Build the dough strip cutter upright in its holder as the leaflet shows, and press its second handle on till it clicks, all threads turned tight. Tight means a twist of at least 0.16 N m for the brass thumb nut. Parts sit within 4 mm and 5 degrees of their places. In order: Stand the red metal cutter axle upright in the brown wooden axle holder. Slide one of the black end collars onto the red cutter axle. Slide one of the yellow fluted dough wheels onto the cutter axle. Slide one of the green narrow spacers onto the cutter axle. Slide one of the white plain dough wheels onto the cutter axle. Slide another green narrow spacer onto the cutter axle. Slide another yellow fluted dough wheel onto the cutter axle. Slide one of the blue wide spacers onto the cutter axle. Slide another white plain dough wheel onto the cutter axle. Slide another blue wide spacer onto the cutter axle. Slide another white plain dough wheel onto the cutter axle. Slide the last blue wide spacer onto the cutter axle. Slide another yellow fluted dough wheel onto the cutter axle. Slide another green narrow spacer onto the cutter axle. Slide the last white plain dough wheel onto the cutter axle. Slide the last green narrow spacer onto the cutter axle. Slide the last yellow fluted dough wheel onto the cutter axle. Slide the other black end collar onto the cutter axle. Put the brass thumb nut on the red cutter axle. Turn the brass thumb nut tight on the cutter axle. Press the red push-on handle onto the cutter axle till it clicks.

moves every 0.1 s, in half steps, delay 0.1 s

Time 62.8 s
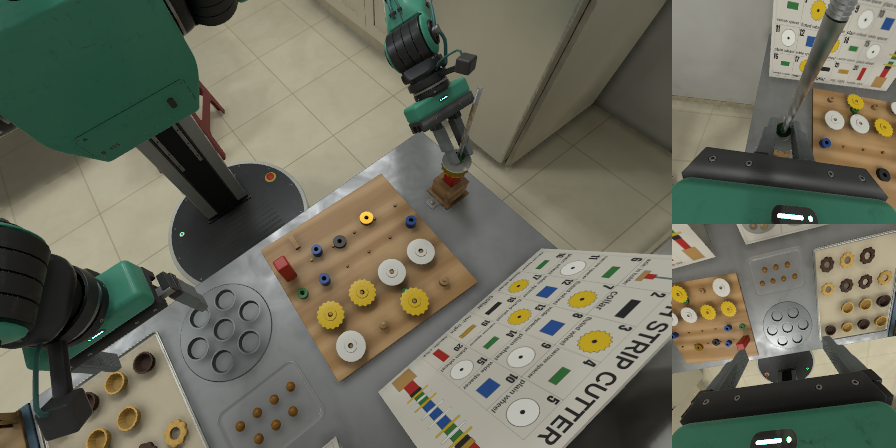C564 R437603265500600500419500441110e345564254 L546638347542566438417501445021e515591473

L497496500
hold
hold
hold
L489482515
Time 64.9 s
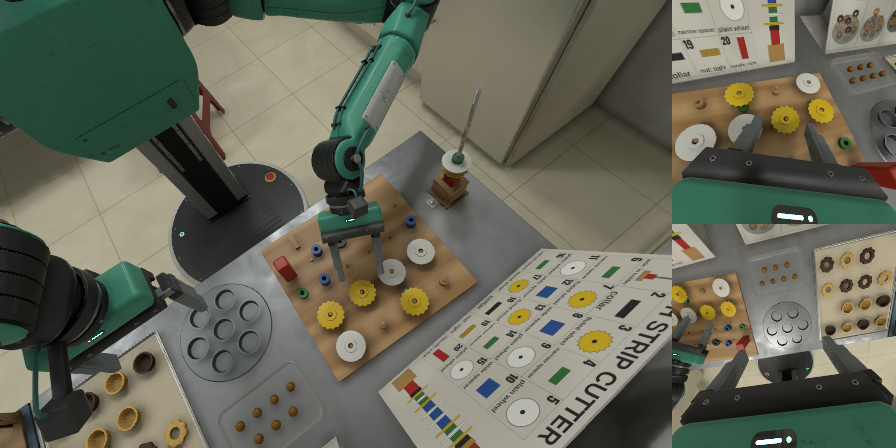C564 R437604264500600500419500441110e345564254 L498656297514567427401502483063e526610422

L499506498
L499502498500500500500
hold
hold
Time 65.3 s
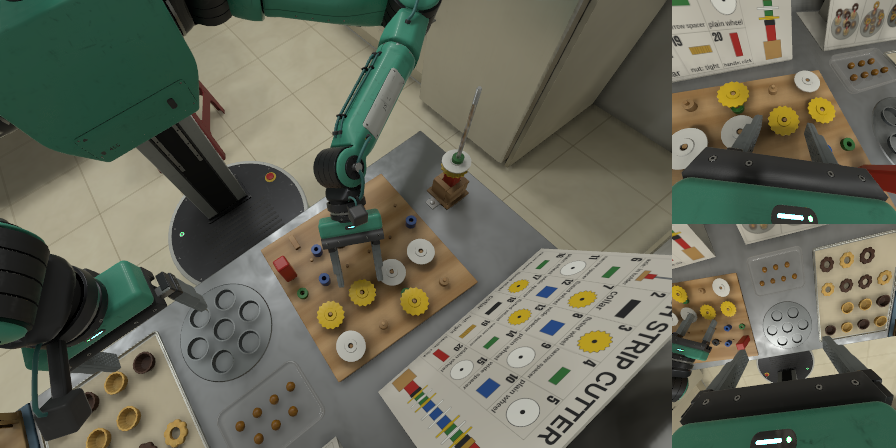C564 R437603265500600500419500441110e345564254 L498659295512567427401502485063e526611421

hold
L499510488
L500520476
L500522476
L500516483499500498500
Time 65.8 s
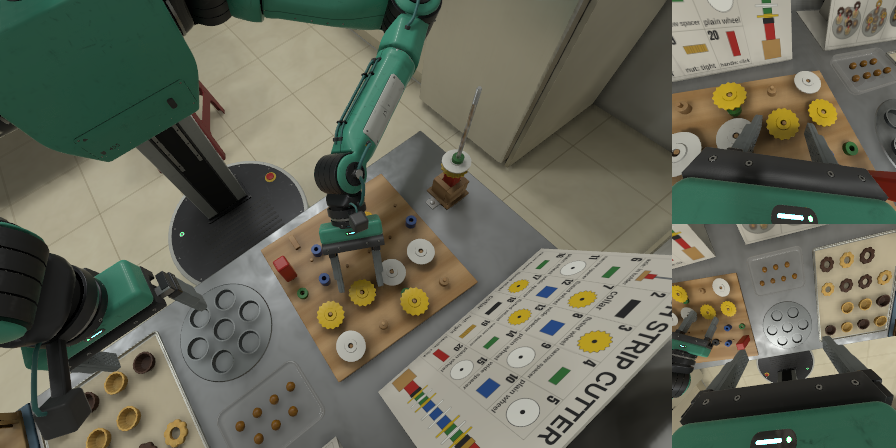C564 R437603265500600500419500441110e345564254 L498661293512567426401501485063e526613418

L500508490
hold
L500498500
L500498500500500500460
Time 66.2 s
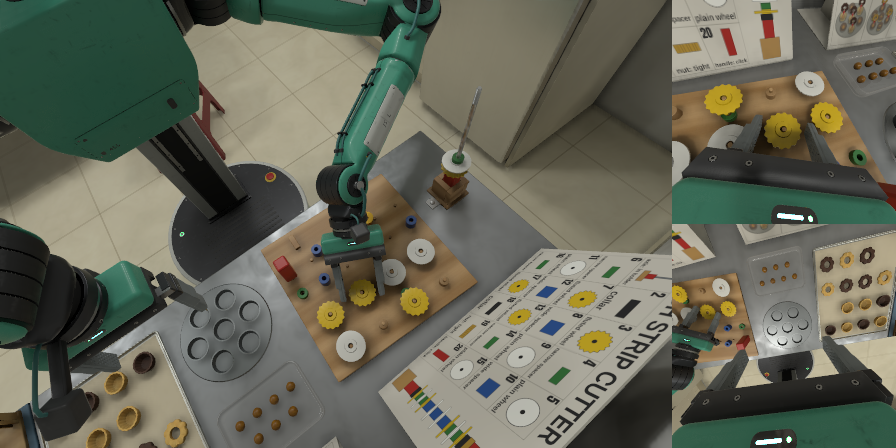C564 R437603265500600500419500441110e345564254 L498664290513566426401502485063e525614415

L498498501500500500460
L498498501500500500460
L498498501500500500490
L498498501500500500490
L498498501500500500490
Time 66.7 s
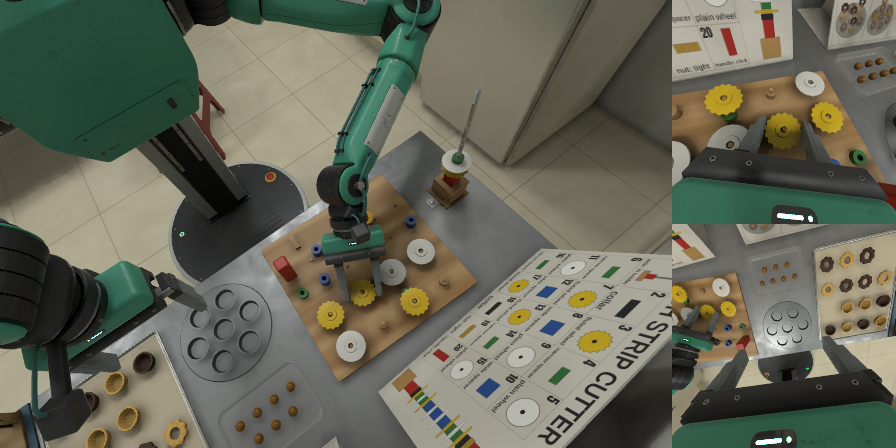C564 R437603265500600500419500441110e345564254 L498664290512566426401502485052e525614415

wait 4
L498478501
L500456503500498500500
L509430513500494500500
L521414527500490500500
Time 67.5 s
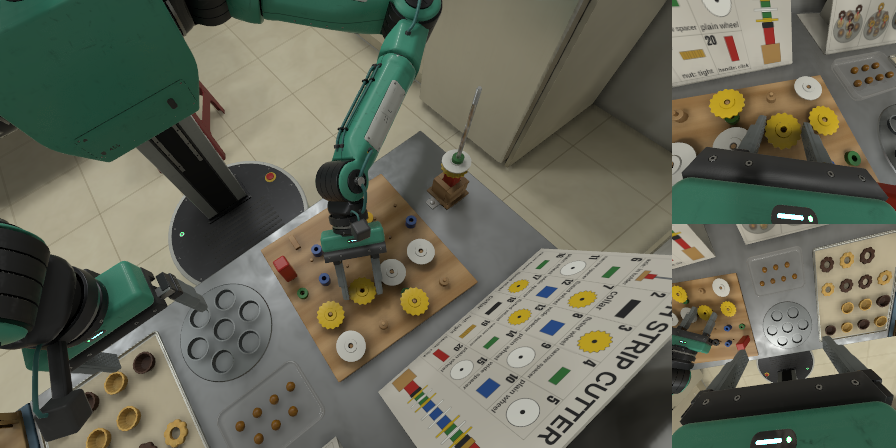C564 R437603265500600500419500441110e345564254 L498659290513566426401502484052e526612416

L538408544500486500500
L550410560500486500500
L554410567500486500500
L556410566502486499500
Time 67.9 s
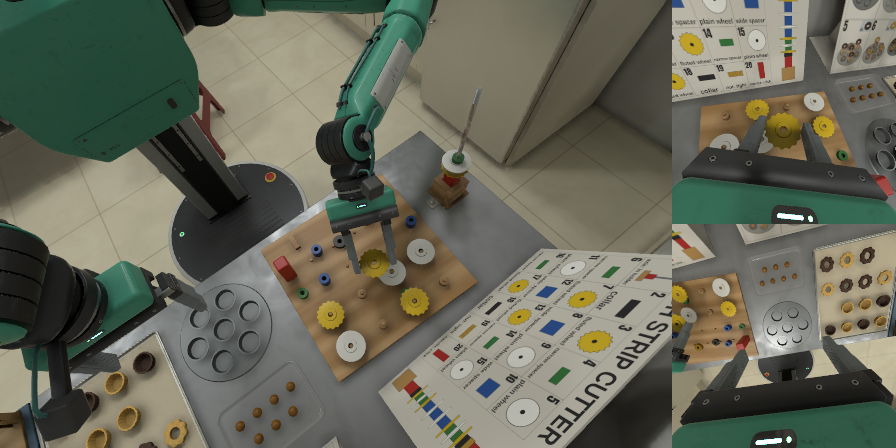C564 R437603265500600500419500441110e345564254 L506640299520566428403501475052e528602426

L556410566502486499500
L554412567500486500500
L554410567499486498500
L556410566499486498500
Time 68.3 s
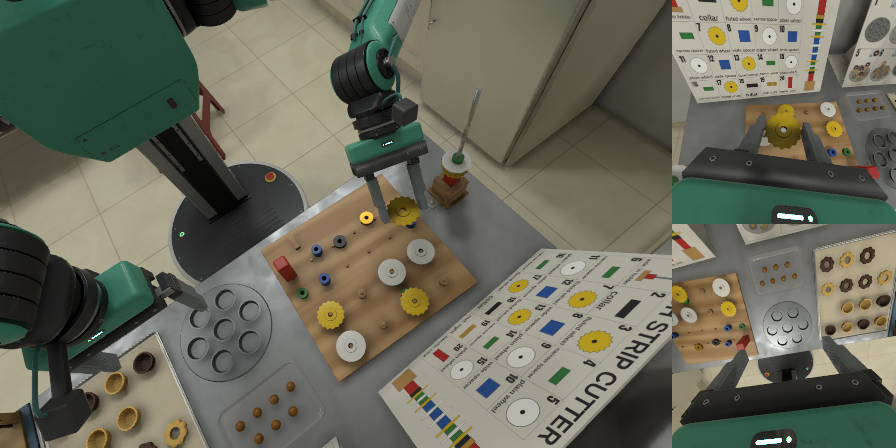C564 R437603265500600500419500441110e345564254 L519621315527566430406501465052e526594442

L553412565500488500500
L554412567500488500500
L556414569500486500500
L557424570502484499500
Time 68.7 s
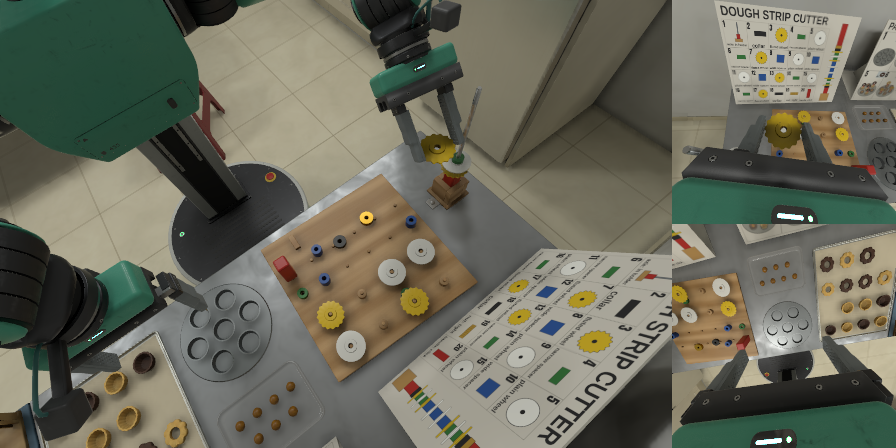C564 R437603265500600500419500441110e345564254 L531602330534566433410501456052e523588456

L557450570502486499500
L553480565500488500500
L535506543500492500500
L517518520499494498500
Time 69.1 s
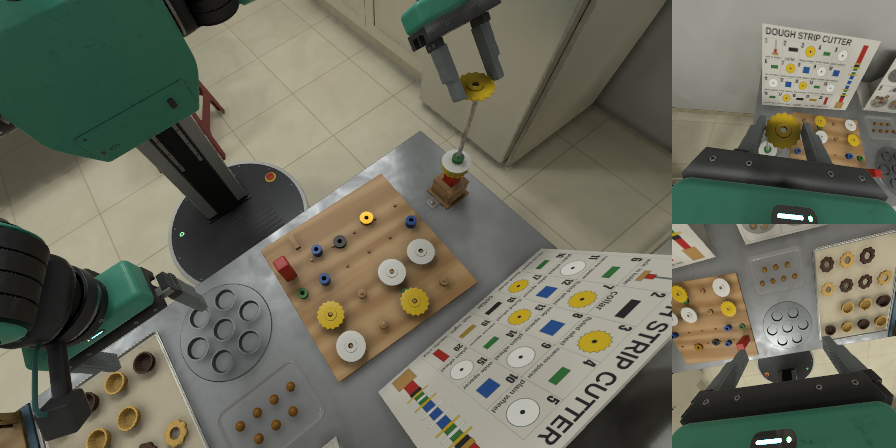C564 R437603265500600500419500441110e345564254 L544591345541566437415501447052e518587466

L502514506
L496504501
hold
hold
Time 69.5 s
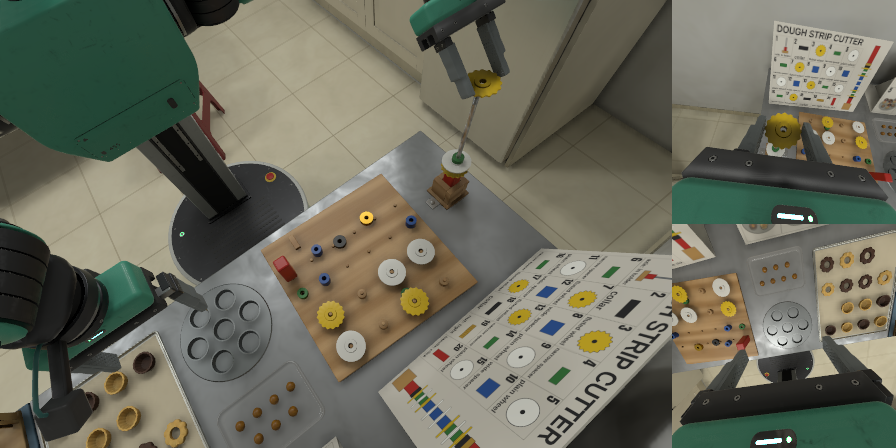C564 R437603265500600500419500441110e345564254 L546594348543566438417501444052e517588469

L497498500
L497502500
L497506500501500502500
L497508502
L497508502
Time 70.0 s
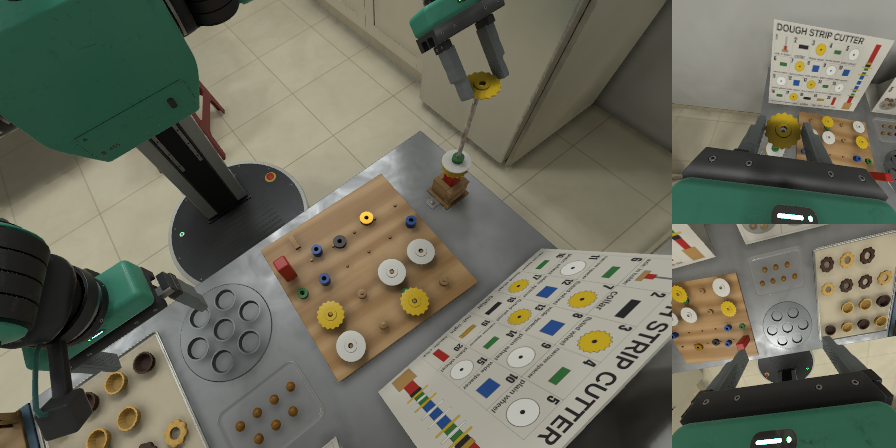C564 R437603265500600500419500441110e345564254 L546595348542566438417501444052e517588469

hold
hold
hold
L497514500
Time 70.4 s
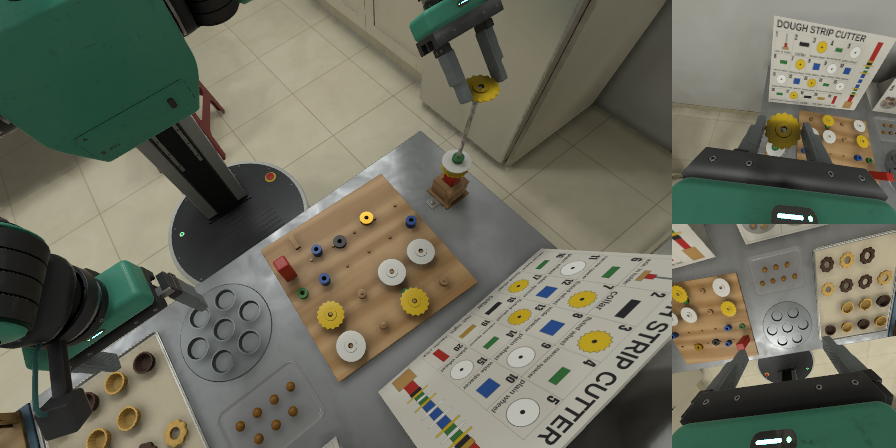C564 R437603265500600500419500441110e345564254 L546597348542566438417501444052e516588470

L497536500
L497562500
L497582502
L497598502
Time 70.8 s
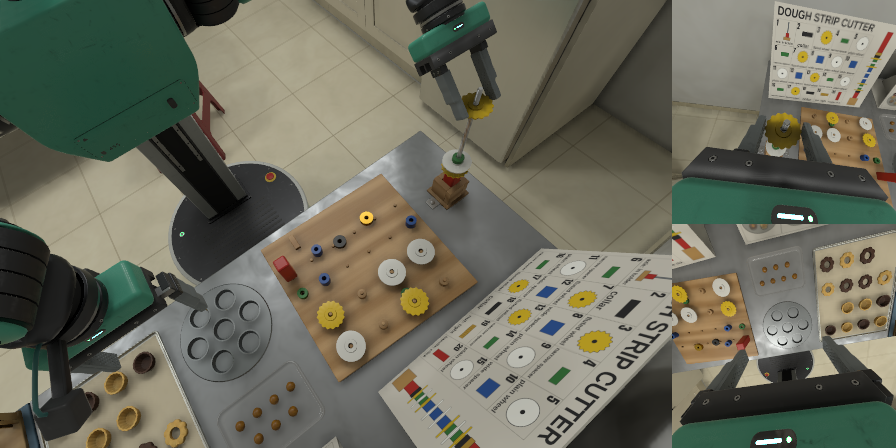C564 R437603265500600500419500441110e345564254 L546607347542566438417501444052e516589471

L497606502
L497598502
L496582501
L496556501
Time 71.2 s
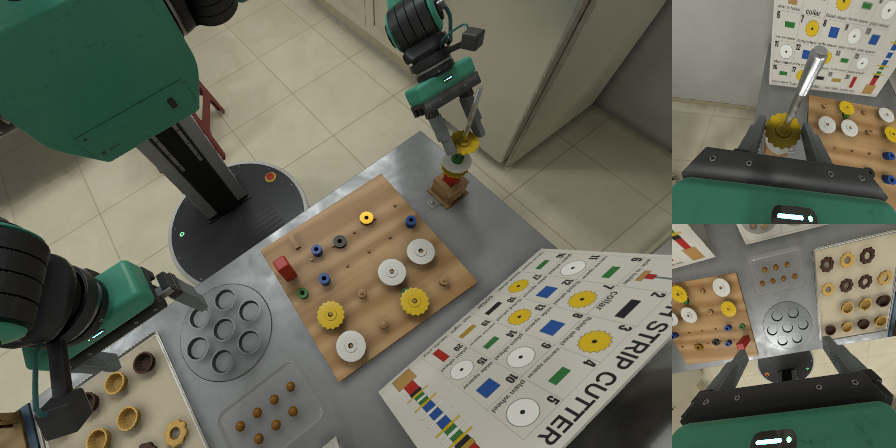C564 R437603265500600500419500441110e345564254 L546630347542566438417501445052e514590474

L498530501
L498514501
L497504500502500499511
L497500500
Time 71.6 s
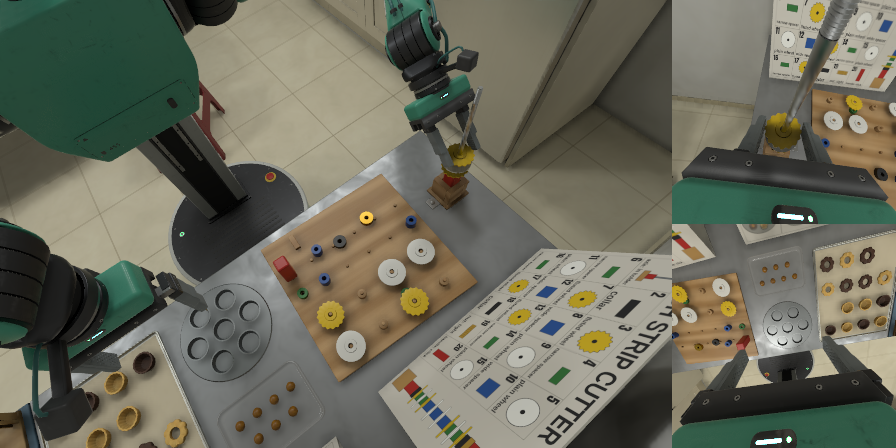C564 R437603265500600500419500441110e345564254 L546637347542566438417501445052e514591473

hold
hold
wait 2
L489484512
L477470526
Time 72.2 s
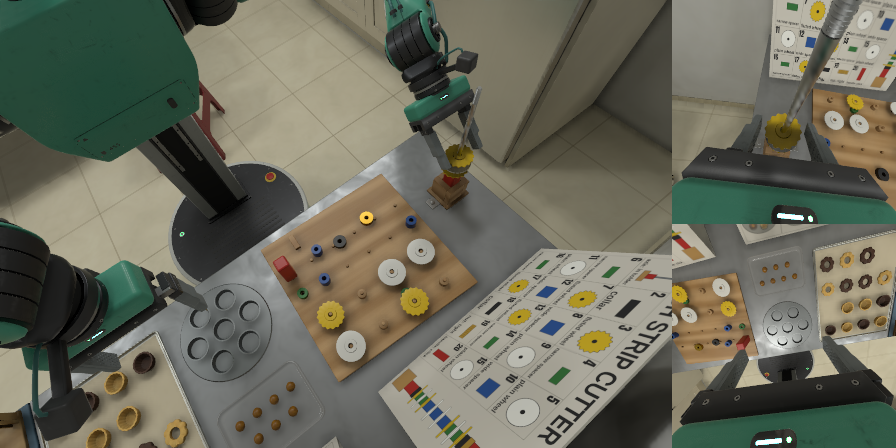C564 R437603265500600500419500441110e345564254 L546637347542566438417502445063e515591473

L451466532
L427474525500500500468
L419512493
L425554460
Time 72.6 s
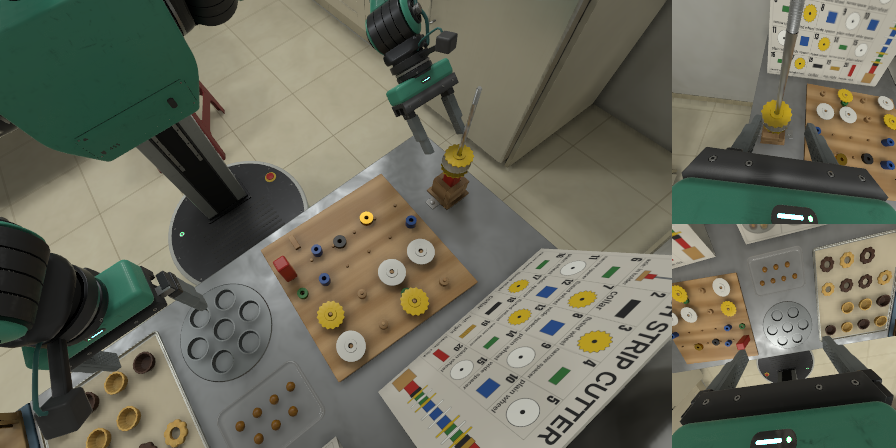C564 R437603265500600500419500441110e345564254 L536631353542566438417501444055e511589479

L445580439e548530419
L462588432
L470580436
L474572450
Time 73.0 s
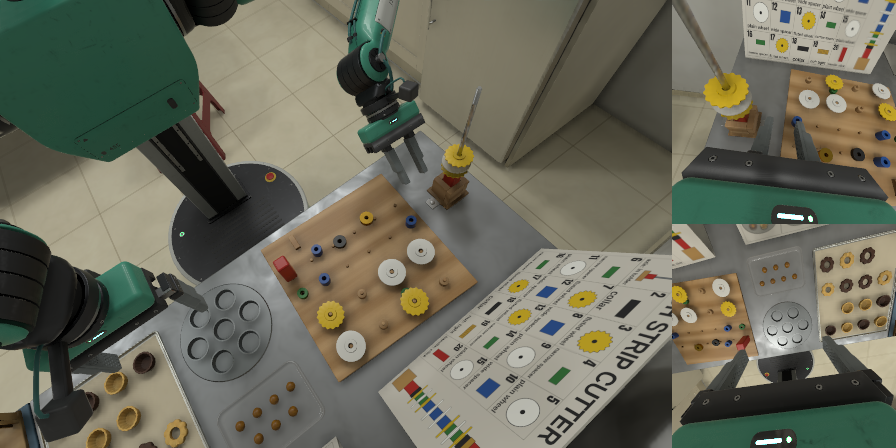C564 R437604264500600500419500441110e346564254 L525647341542566438417502444031e519595464

L485546469
L494526485
L498514494
L500508497
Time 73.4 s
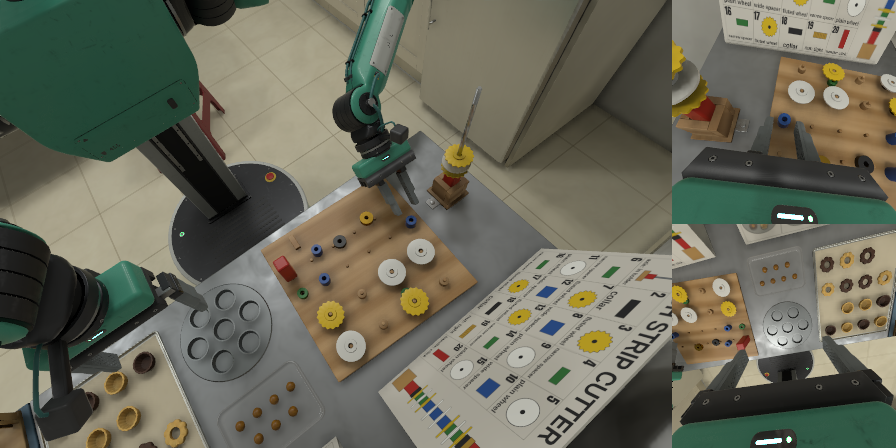C564 R437603265500600500419500441110e345564254 L522658333542566438417502444031e523601453

L499502498
hold
hold
L503510490
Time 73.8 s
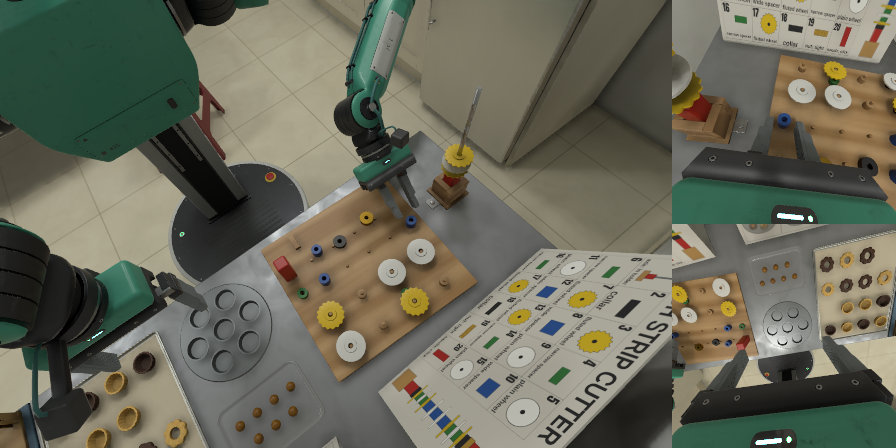C564 R437603265500600500419500441110e345564254 L522660332542566438417501444031e523601453

L511520480
L512520479
L508514484
L504508492
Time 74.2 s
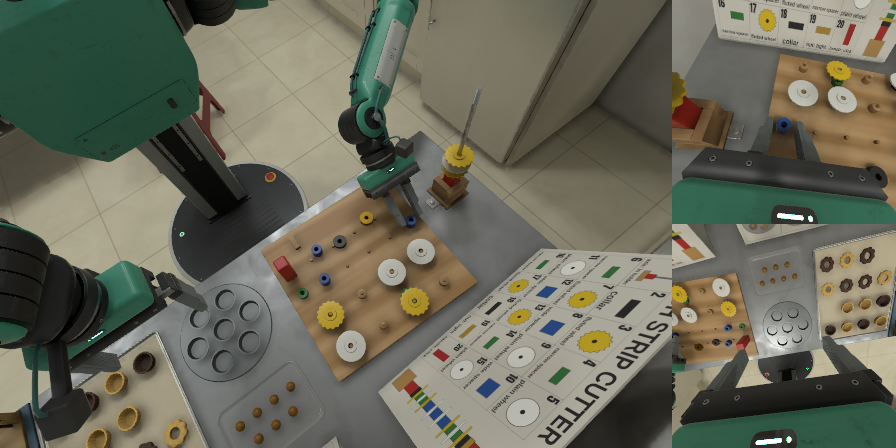C564 R437603265500600500419500441110e345564254 L524663329542566438417501445031e524603449

L500502497
hold
L497498500
L497498500498500501469
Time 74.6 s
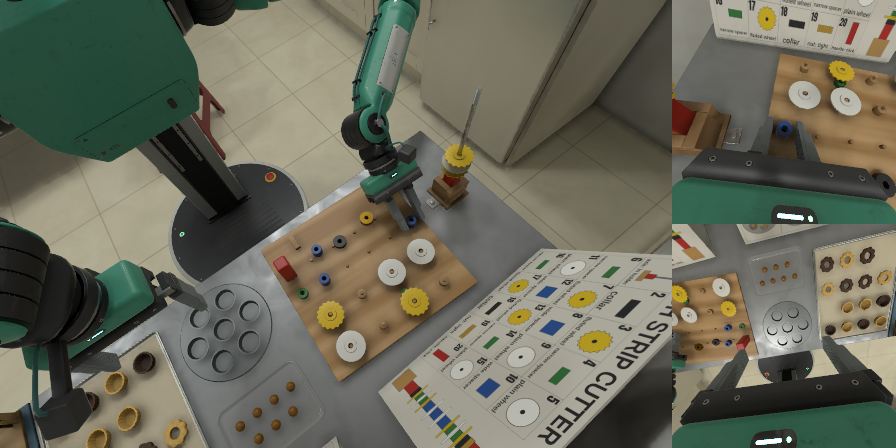C564 R437603265500600500419500441110e345564254 L525665328542566438417501445031e524604448

hold
hold
hold
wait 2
L498476501
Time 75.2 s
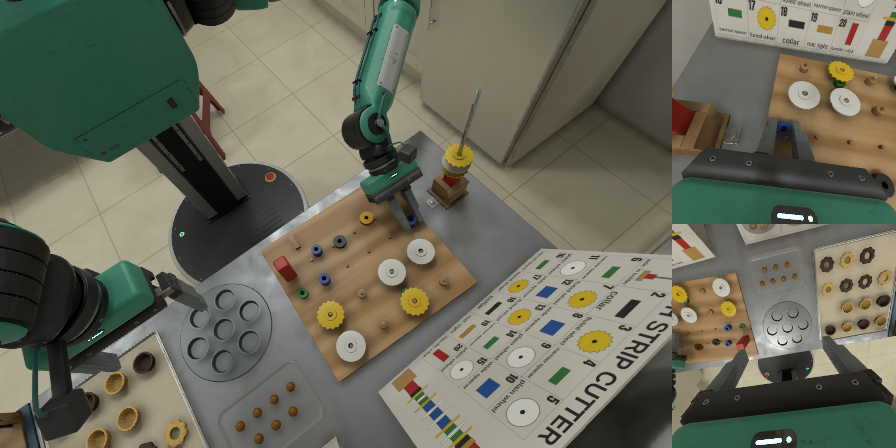C564 R437603265500600500419500441110e345564254 L525665327542566438417501445021e524604448

L498450501
L503420505
L510396510
L516380516
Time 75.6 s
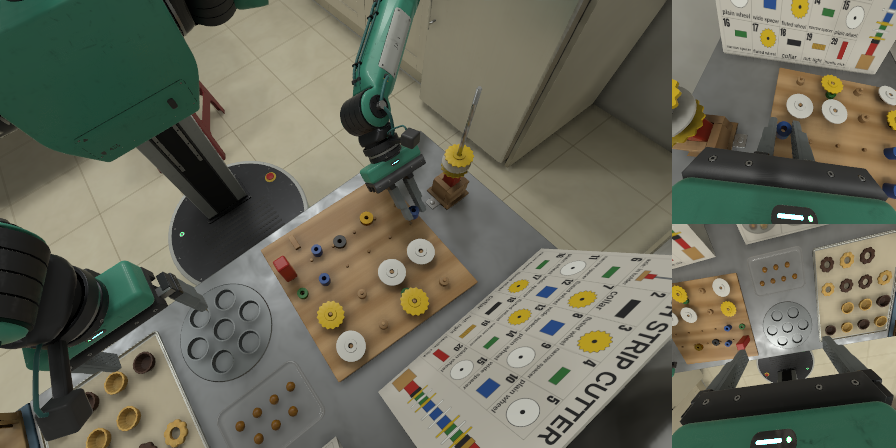C564 R437603265500600500419500441110e345564254 L526652328542566438417501444021e524601450

L522374521
L523374523
L523376523e494466523
L523376523
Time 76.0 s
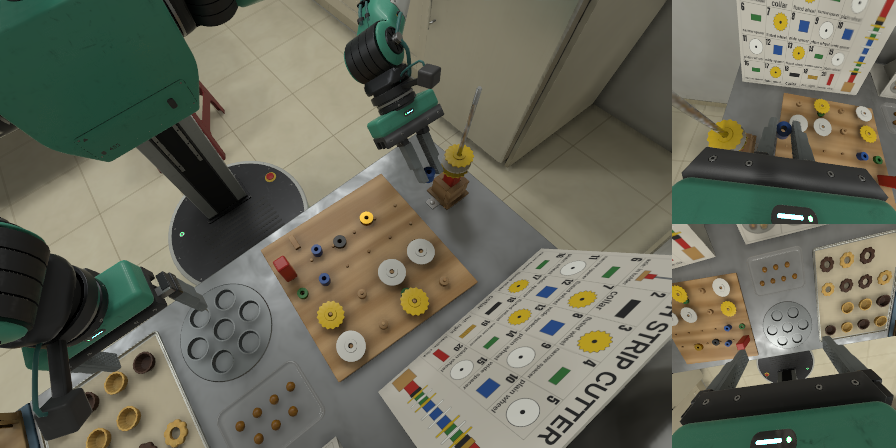C564 R437603265500600500419500441110e345564254 L531625333542566438417501445021e522593458

L523374523
L524374524
L530382528
L543412541
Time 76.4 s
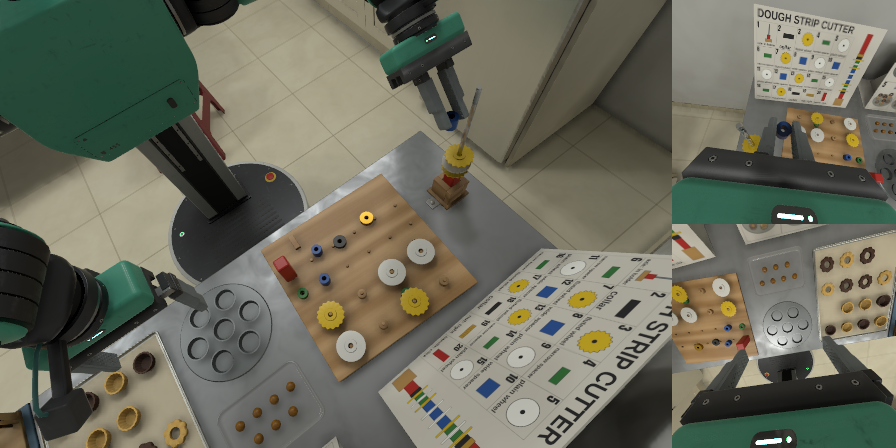C564 R437603265500600500419500441110e345564254 L536598339542566438417500445021e520587462

L553450548
L540490536
L518516519
L503516505
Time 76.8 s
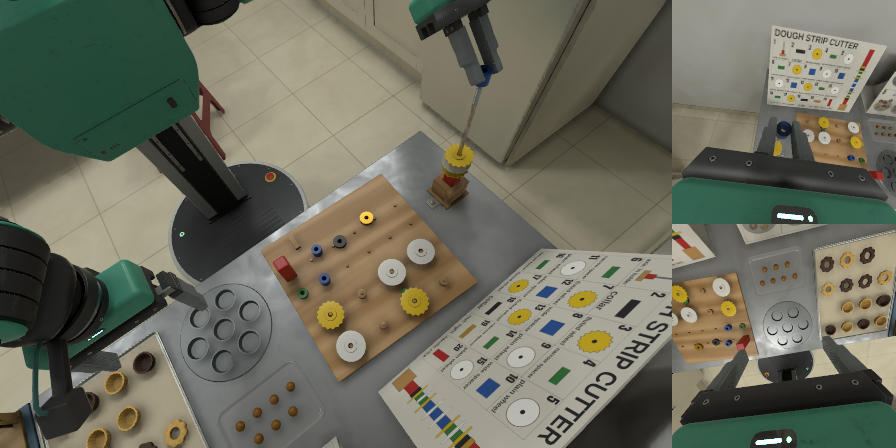C564 R437603265500600500419500441110e345564254 L546590347542567438417500445021e518586467

hold
hold
hold
L497500502
L497504502
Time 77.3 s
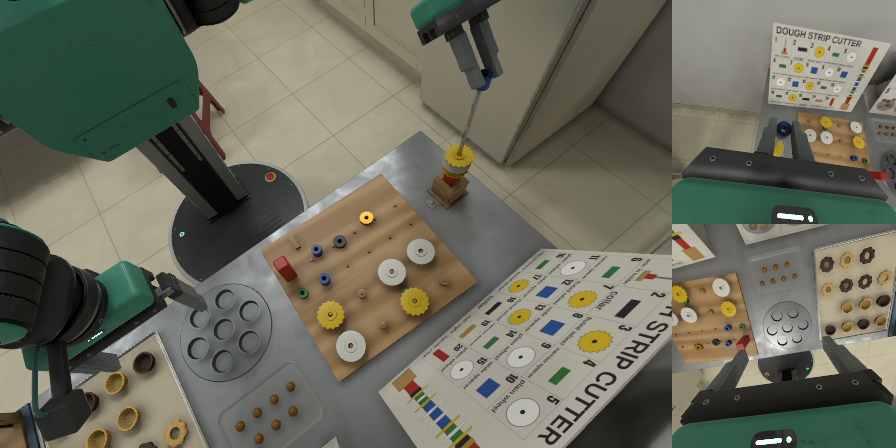C564 R437603265500600500419500441110e345564254 L546592347542566438417501444021e517587468

L497506500
L497508500
L496508501
hold
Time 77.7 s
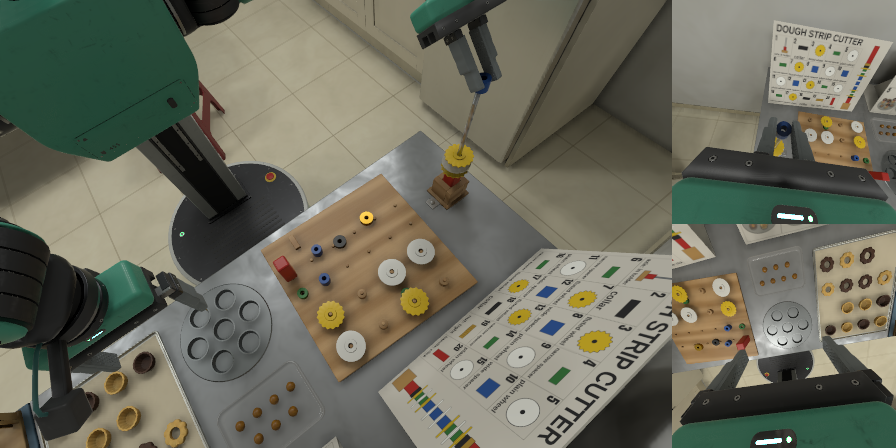C564 R437603265500600500419500441110e345564254 L546594347542567438417501444021e517587469

hold
L498514501
L498534501
L497558500
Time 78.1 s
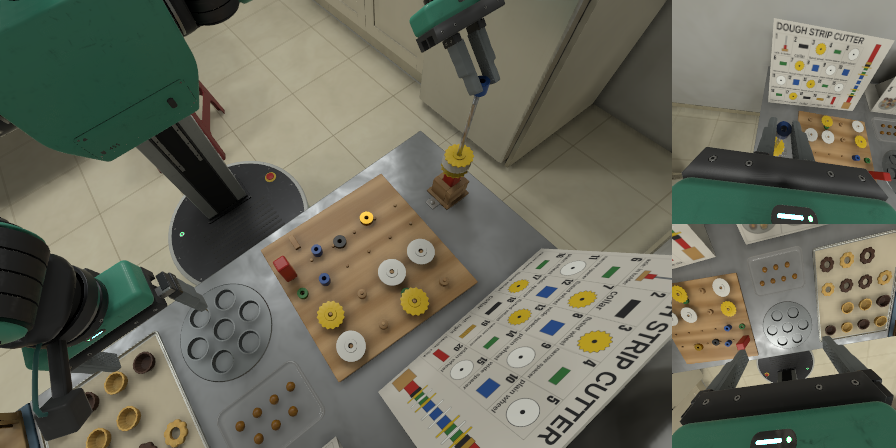C564 R437603265500600500419500441110e345564254 L546596348542567438417501444021e517587470

L497578500
L497594502
L497602502
L497592502
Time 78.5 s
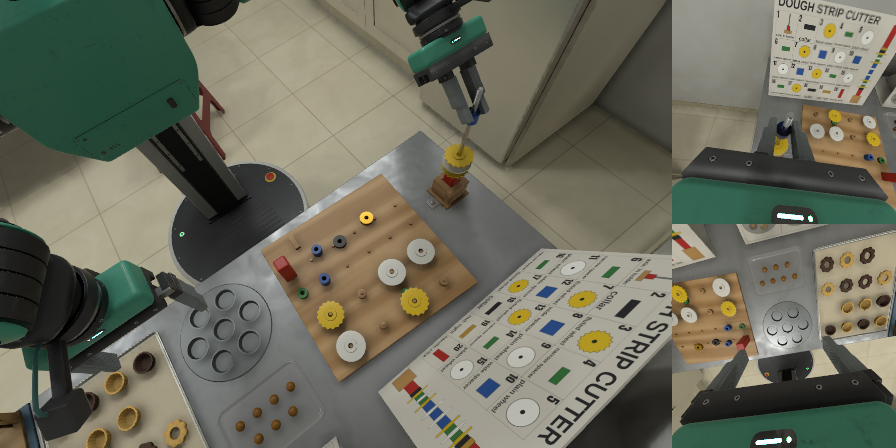C564 R437603265500600500419500441110e345564254 L546613347542567438417501444021e515589473

L497578502
L496552501
L497530500
L498512501
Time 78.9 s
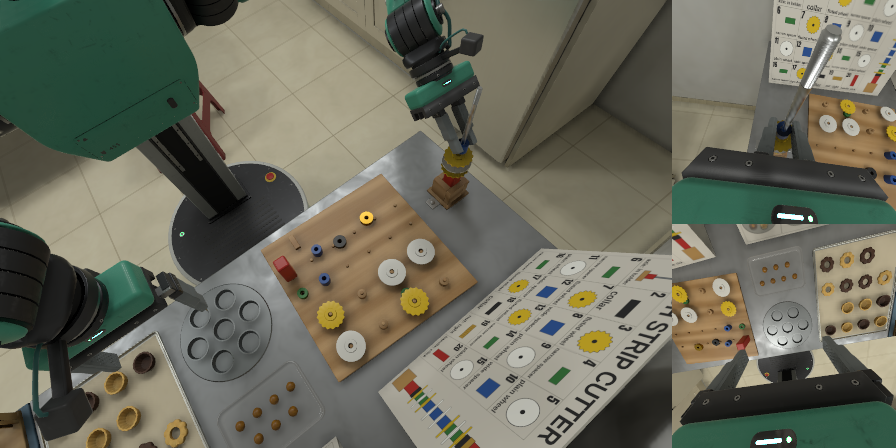C564 R437603265500600500419500441110e345564254 L546630347542566438417500445021e514590474

L498504501500500500510
hold
L497498500
hold
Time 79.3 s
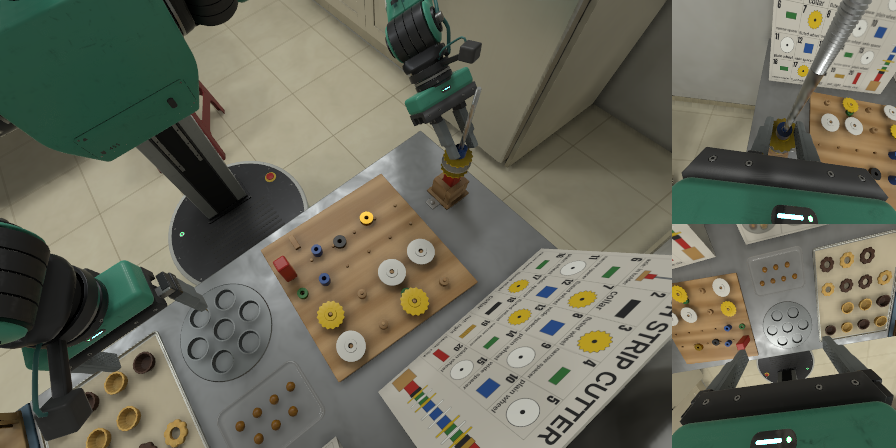C564 R437603265500600500419500441110e345564254 L546632347542566438417500445031e514591473

hold
hold
L489482515
L473468531
L446464545
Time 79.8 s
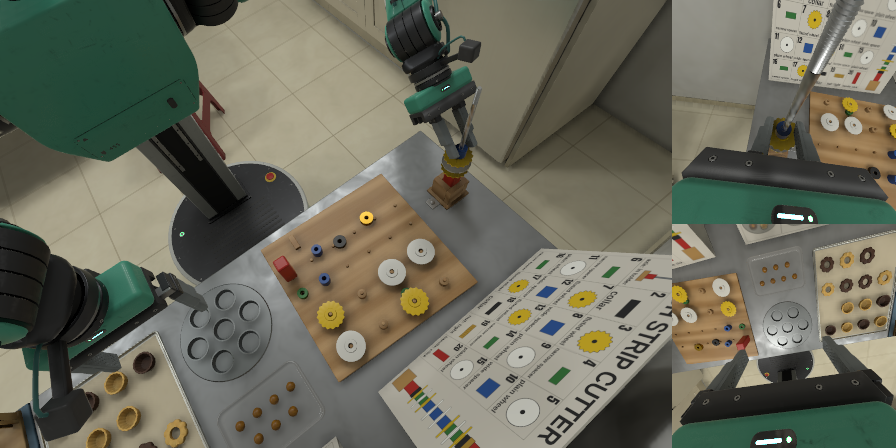C564 R437604264500600500419500441110e345564254 L546631348542566438417500445031e514590475

L422474545500500500532
L422506504
L440540449502500499500
Re503502500 L467560408e564526396
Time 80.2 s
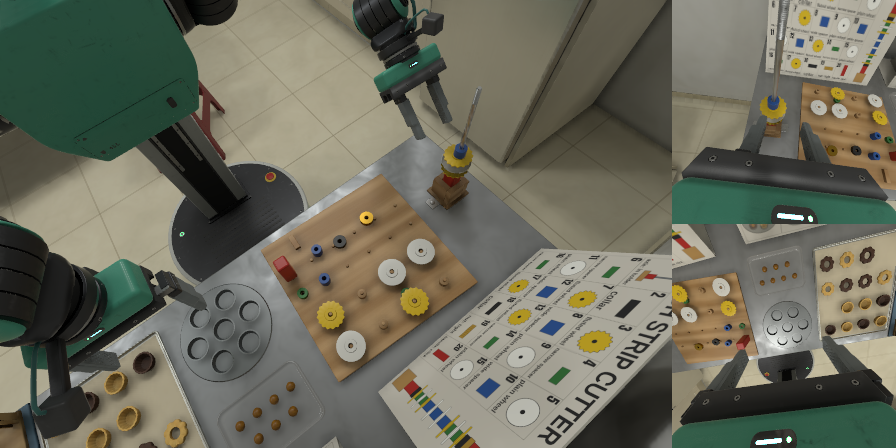C564 R437603265500600500419500441110e345564254 L531627355542566438417500444061e509588481

L489562390
L495560386
L490566392
L483570409
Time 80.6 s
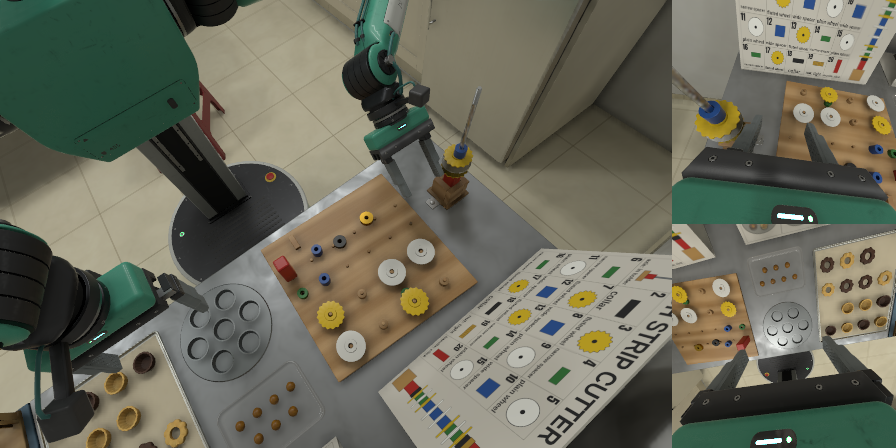C564 R437604264500600500419500441110e346564254 L528641332542566438417501444063e522594456

L477572433
L484556460
L495532482
L497516492
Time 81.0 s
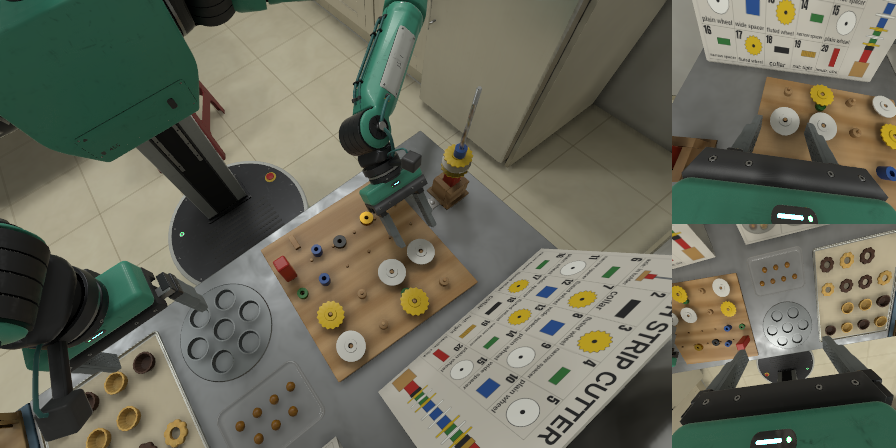C564 R437604264500600500419500441110e345564254 L525656316542566438417501444063e526603438

L498508497
L499504498
hold
hold
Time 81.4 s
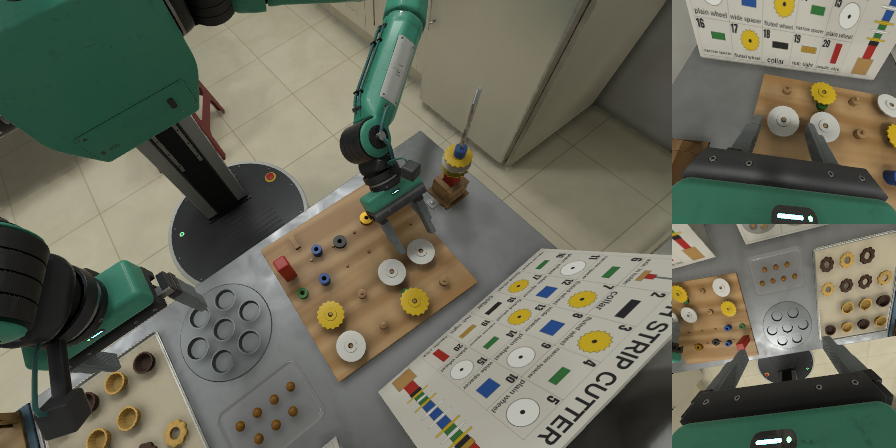C564 R437603265500600500419500441110e345564254 L525659315542566438417501444063e526604436

hold
L504508492
L512520482e502506474
L512522479e502508474
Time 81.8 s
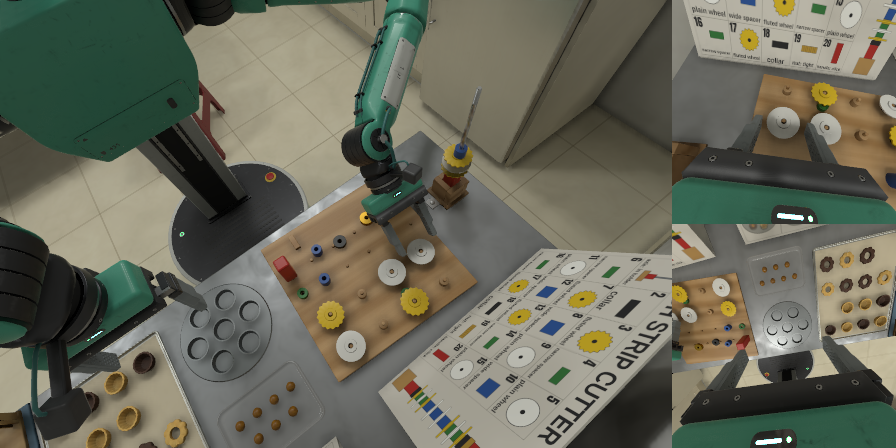C564 R437603265500600500419500441110e345564254 L526661314542566438417501444063e526605436

L507514483e501510480
L503508493e501504487
L500502497
hold
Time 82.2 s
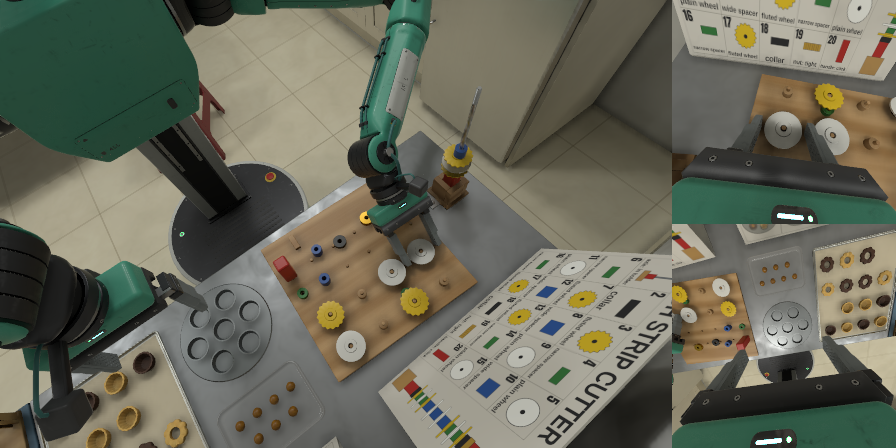C564 R437603265500600500419500441110e345564254 L528664311542566438417501444063e527606432

hold
L497496500500500500460
L498496501500500500460
L498498501499500498460
